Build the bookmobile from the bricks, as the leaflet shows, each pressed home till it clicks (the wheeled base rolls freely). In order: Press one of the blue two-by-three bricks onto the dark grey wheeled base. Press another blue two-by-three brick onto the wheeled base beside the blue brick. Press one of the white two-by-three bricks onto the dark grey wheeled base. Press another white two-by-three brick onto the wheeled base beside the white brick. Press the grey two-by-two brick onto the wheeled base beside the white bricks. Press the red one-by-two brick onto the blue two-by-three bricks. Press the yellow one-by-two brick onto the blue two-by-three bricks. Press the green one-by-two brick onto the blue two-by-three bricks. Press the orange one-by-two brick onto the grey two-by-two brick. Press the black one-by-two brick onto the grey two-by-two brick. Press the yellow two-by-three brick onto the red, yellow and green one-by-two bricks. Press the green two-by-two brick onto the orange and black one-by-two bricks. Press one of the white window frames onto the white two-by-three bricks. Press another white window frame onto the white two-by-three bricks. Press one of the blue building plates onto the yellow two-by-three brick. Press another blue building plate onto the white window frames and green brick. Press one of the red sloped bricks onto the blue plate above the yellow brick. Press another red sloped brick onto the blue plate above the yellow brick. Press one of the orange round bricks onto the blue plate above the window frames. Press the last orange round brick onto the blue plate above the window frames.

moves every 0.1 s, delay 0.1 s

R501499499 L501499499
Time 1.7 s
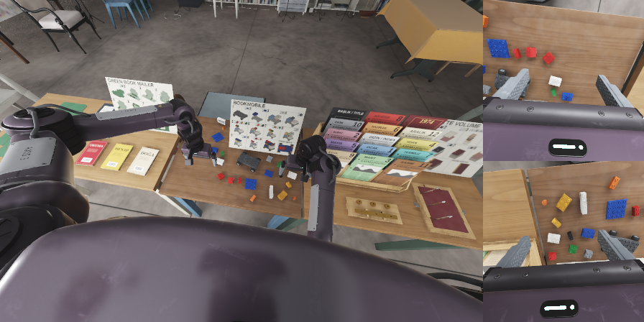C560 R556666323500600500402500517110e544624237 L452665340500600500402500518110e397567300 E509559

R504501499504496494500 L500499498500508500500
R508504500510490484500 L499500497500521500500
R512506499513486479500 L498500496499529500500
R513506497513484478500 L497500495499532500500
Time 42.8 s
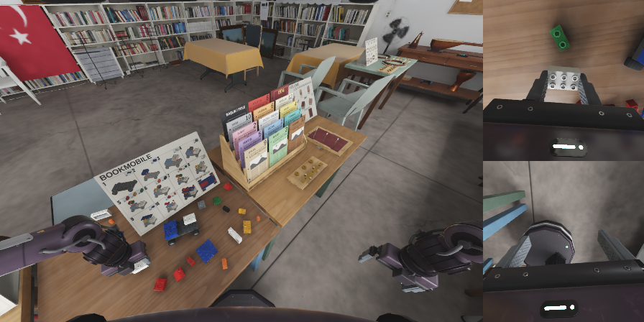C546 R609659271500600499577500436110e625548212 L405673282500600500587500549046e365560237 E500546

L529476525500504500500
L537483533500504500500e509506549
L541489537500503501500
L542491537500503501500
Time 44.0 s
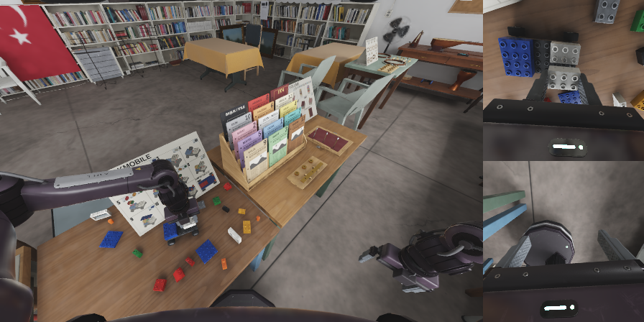C546 R609659271500600499577500436110e624548211 L444665316500600500593500537046e385566282 E500546

hold
hold
hold
hold
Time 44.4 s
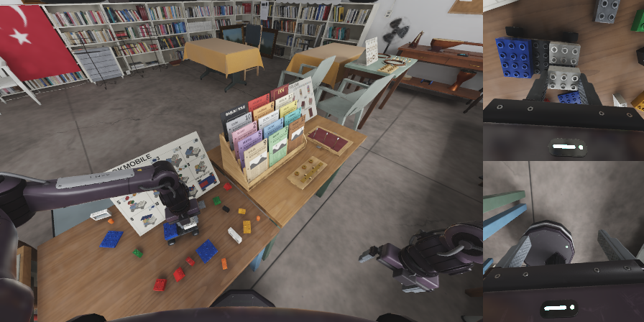C546 R609659271500600499577500436110e625548212 L444665316500600500593500537046e386566282 E500546

hold
L498499499
hold
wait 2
L499502498
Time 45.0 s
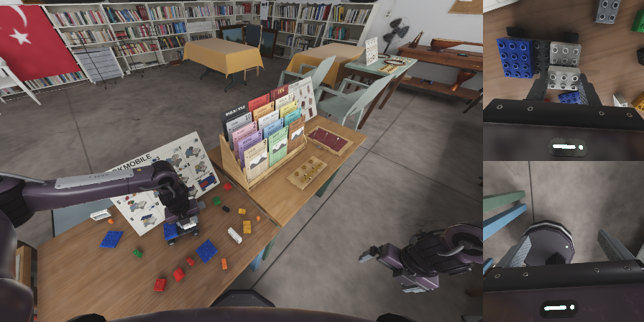C546 R609659271500600499577500436110e625548212 L444665316500600500593500537046e385566282 E500546

L500504497499500500500
L500508498
L499510499
L498508500
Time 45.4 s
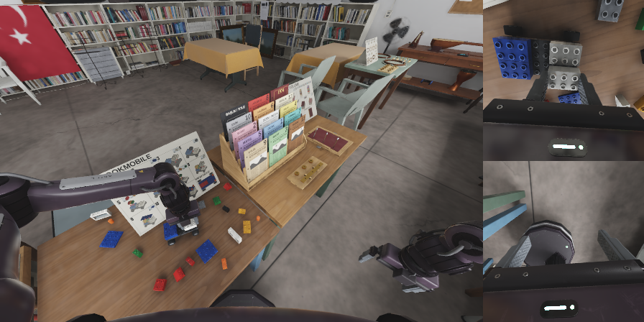C546 R609659271500600499577500436110e625548212 L444668316500600499593500537046e386567283 E500546

L499506500
L499504500
L499503500
L499502500
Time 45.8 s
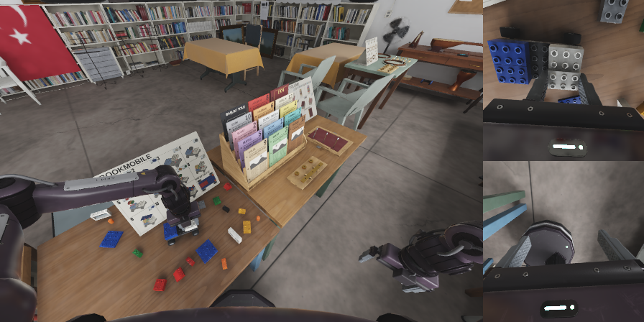C546 R609659271500600499577500436110e625548212 L444671316500600499593500537046e387569283 E500546

L499502499
L499503499
L499503499
L499503499
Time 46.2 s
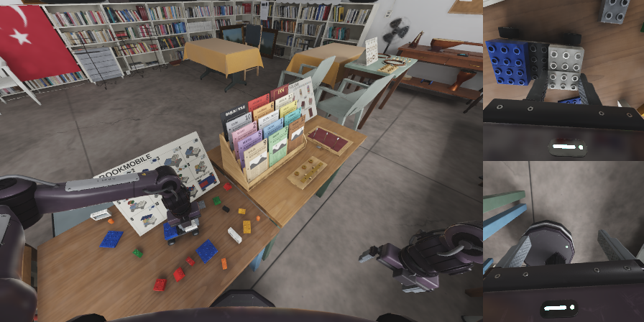C546 R609659271500600500577500436110e624548212 L444672316500600499593500537046e387569283 E500546

hold
hold
hold
hold
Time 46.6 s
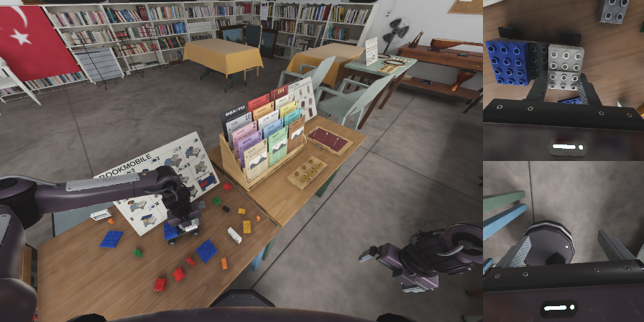C546 R609659271500600499577500436110e624548212 L444672316500600499593500537046e387569283 E500546

L499504499
hold
L498506499
L498507499
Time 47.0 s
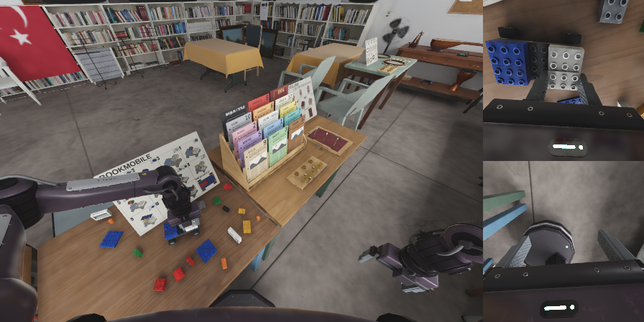C546 R609659271500600500577500436110e624548212 L444672317500600499593500537046e387569283 E500546

L498509498
L497510498
hold
hold
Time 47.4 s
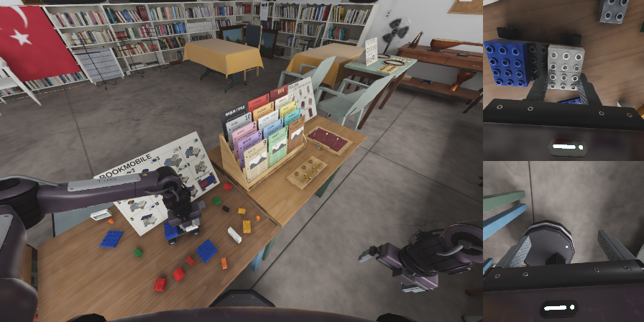C546 R609659272500600500577500436110e624548213 L444672317500600500593500537046e387570284 E500546

hold
hold
L497504498
L497500498500500501510
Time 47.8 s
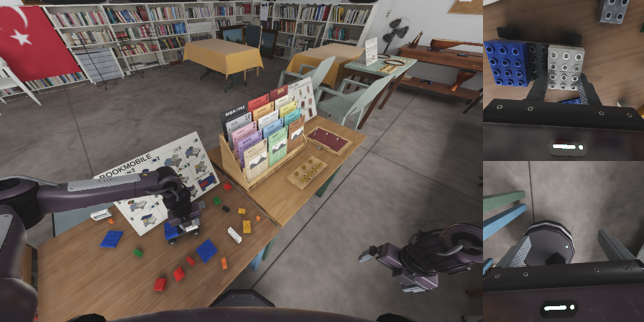C546 R609659272500600500577500436110e624548213 L444672317500600500593500537046e387570284 E500546

hold
hold
hold
hold
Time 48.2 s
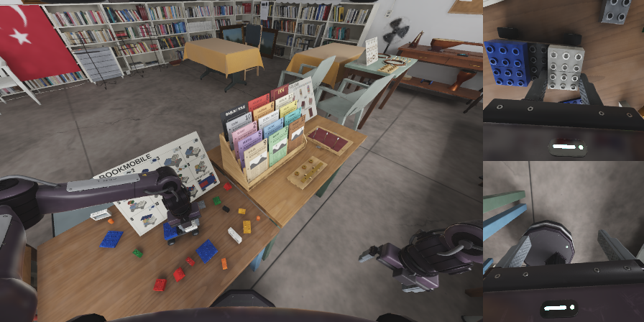C546 R609659271500600499577500436110e625548212 L443672316500600500593500537056e387569283 E500546

L500499499
L500497499
L499488500e498493500
L499478502e497488500
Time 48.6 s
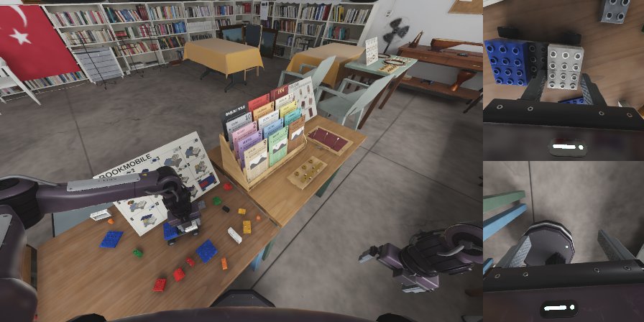C546 R609659271500600499577500436110e625548212 L444671316500600500593501537056e387569283 E500546

L502476513e502489505
L504481527500500500490e511490513
L506490541500500500500
L508498549
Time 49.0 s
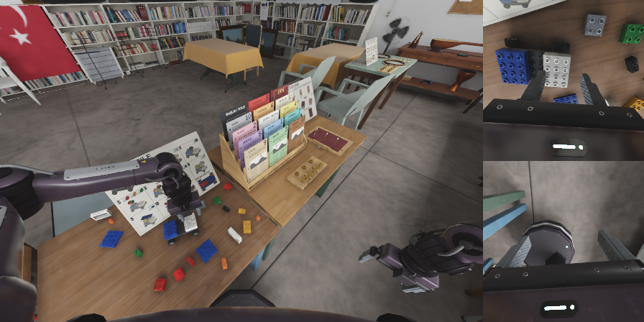C546 R609659271500600499577500436110e625548212 L445662325500600500593500537056e389565286 E500546

L507503545
L505505535
L502507521
L500507510
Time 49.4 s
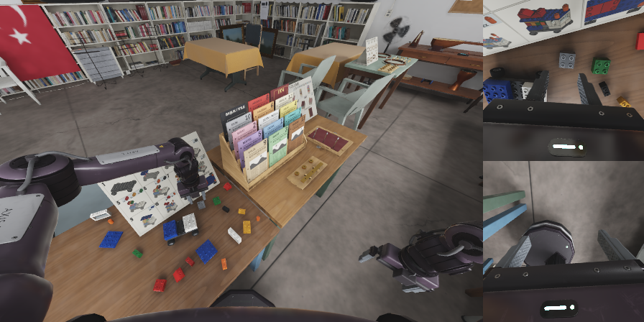C546 R609659271500600499577500436110e624548211 L448664343500600499593500537046e400565294 E500546

L499504503
L500501500
hold
hold
L499517499
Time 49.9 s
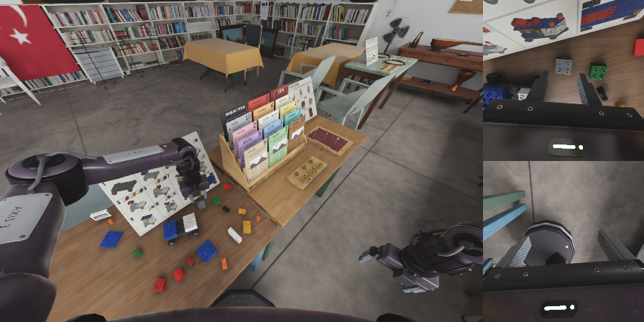C546 R609659271500600499577500436110e624548211 L449666345500600500593500537046e403567296 E500546

L499532499
L499530499
L500520500
L499513499
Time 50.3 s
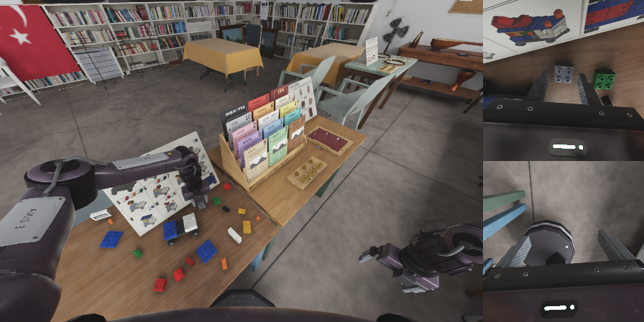C546 R609659271500600499577500436110e624548211 L449676345500600500593500537046e406572296 E500546

L499507499501500500460
L499503498501500500460
L499501498500500500460
L499500499500500500460
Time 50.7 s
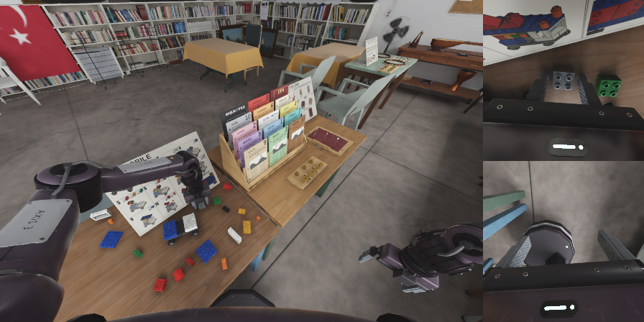C546 R609659271500600499577500436110e624548211 L449680345500600500593500537043e407574296 E500546

L499500500500500499469
hold
L499499499500500500500
L500493499
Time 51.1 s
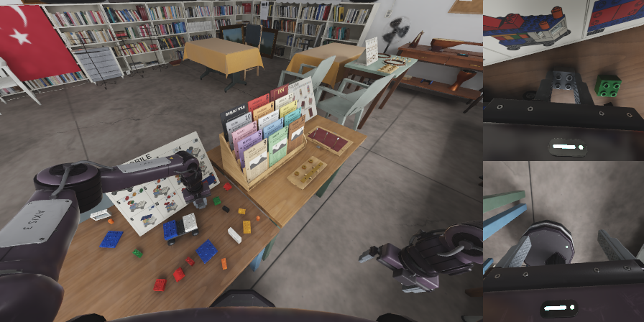C546 R609659271500600499577500436110e624548211 L448680345500600500593500537030e406574296 E500546

L500486499
L499479499
L499474498500502500500
L497475495500512500500
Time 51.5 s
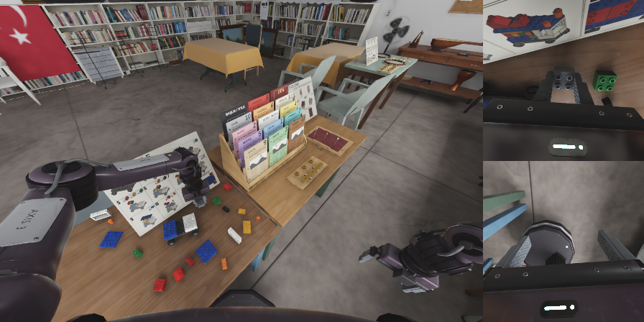C546 R609659271500600499577500436110e624548211 L449675345500600500593500537030e405571296 E500546

L495479491500523500500
L490484484500530500500e486483494
L487487478499534500500e483483491
L486491474499536500500e482487489
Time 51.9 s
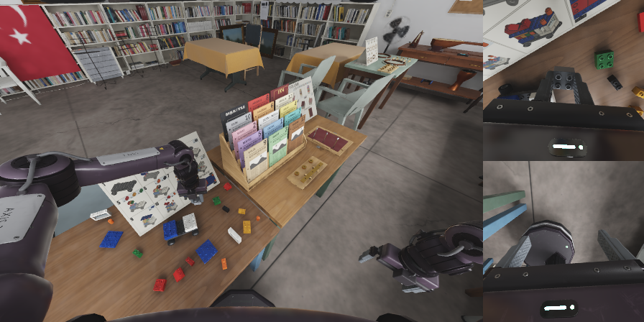C546 R609659271500600499577500436110e624548211 L446665341500600501600500507030e399564294 E500546

L486494473500536500500e482488487
L486496474500536500500e483490487
Re501500503 L485498474499536500500
L485499473499535500500e483494484
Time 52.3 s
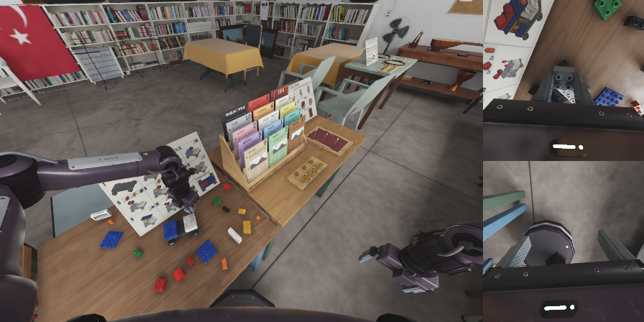C546 R609659271500600500577500436110e625548211 L441662330500600501588501453030e391558288 E500546

L486500475500534499500
L487504477500531500500
L490503483500525500500
L494505489499517500500
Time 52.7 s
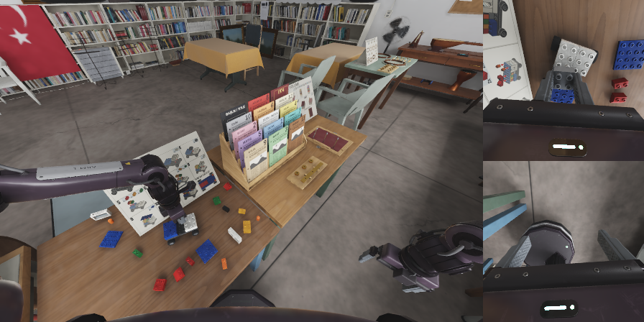C546 R609659271500600499577500436110e625548211 L435663319500600500553500415030e383556281 E500546

L497505495499510500500
L498505497500505500500
L499503498
L499501499
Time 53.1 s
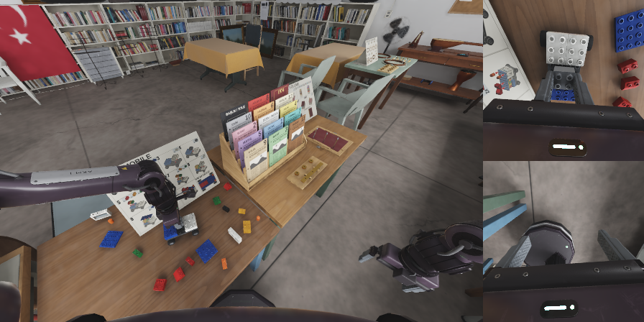C546 R609659271500600499577500436110e625548211 L433665316500600500537500407030e382557279 E500546

hold
hold
hold
hold
L500501499502500495500
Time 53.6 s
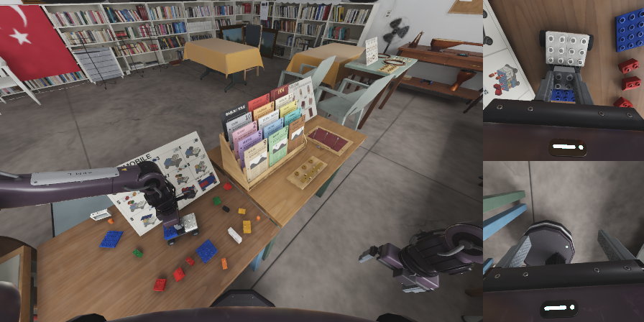C546 R609659271500600499577500436110e625548211 L433665316500600500537500407030e382557279 E500546

L501503498504500490500
L500504498503500492500
L499504499
L498503499
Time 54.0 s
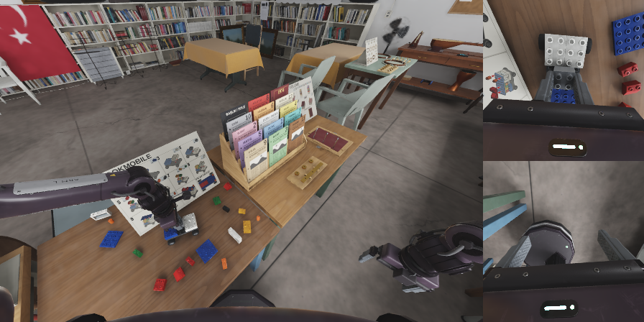C546 R609658271500600500577500436110e625548212 L433667317510599504537500407030e378558274 E500546

L498501498
L498501498500500501500
L498502498500500502500
L499504499498500505500
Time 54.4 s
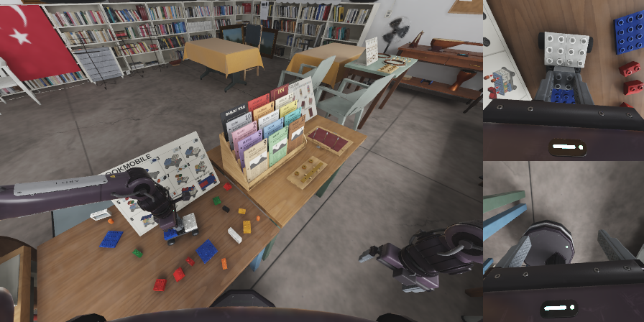C546 R609659271500600499577500436110e625548212 L432668316509600503537500407030e378558274 E500546

L500505500497500507500
L501504501498500506500
L500503500499500504500
L499501498
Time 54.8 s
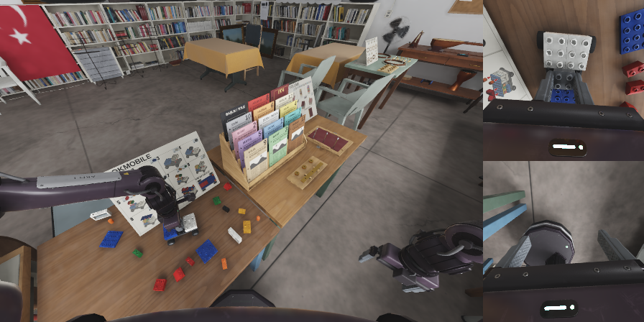C546 R609659271500600499577500436110e624548211 L433670316500600500537500407030e382559279 E500546

hold
hold
hold
hold
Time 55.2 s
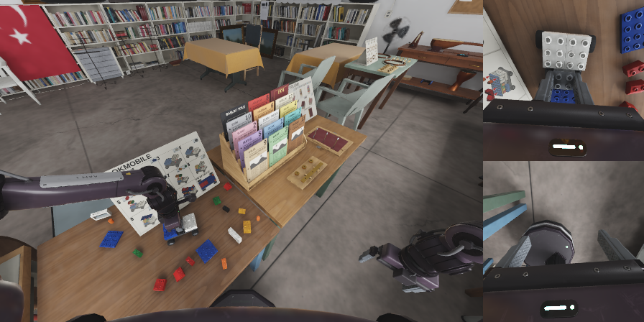C546 R609659271500600500577500436110e625548212 L433670316500600500537500407030e383559280 E500546

L500502500
L500504499
L499504499
L499504499
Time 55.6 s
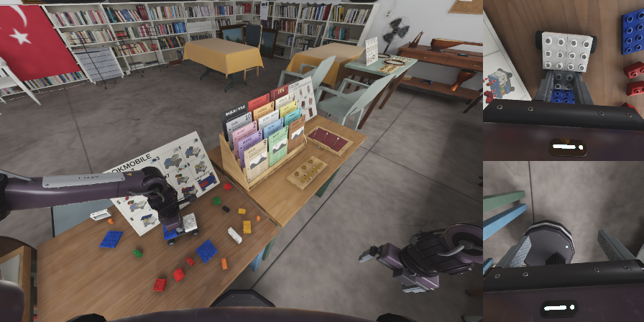C546 R609659271500600499577500436110e625548211 L433671316500600500537500407030e383560281 E500546

L499506499
L499508499
hold
hold
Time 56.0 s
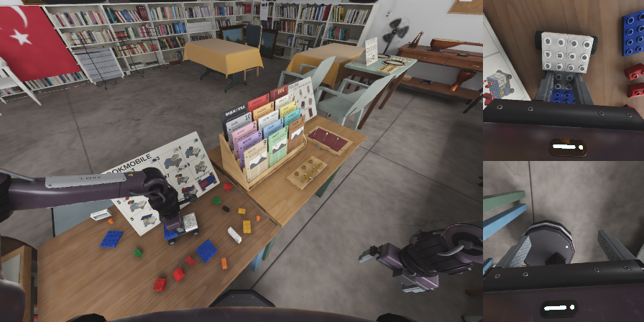C546 R609659271500600500577500436110e624548212 L433672317500600500537500407030e383560281 E500546

L497503498
L497500498500500500510
hold
hold
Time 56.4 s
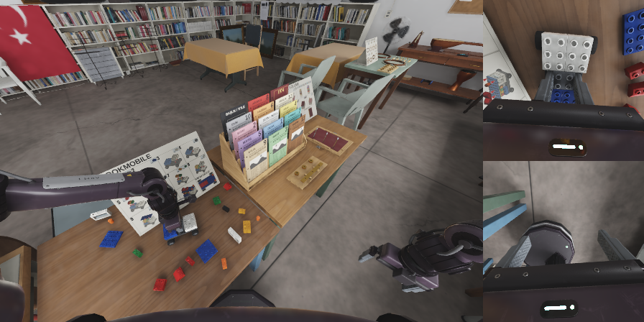C546 R609659271500600499577500436110e625548212 L432672316500600500537500407030e383560280 E500546

hold
hold
hold
L500497499
L500488499
